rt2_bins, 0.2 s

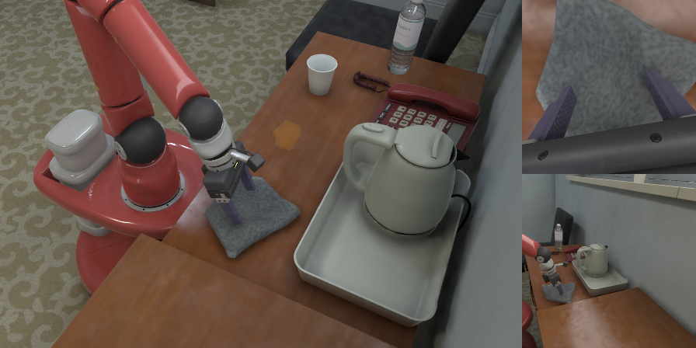R 364 -61 37, 31 5 -95, 17 -99 0, 80. Camera 654 -572 797, -29 59 -75, 90 44 0

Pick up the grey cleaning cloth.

0 131 128 120 128 128 128 70
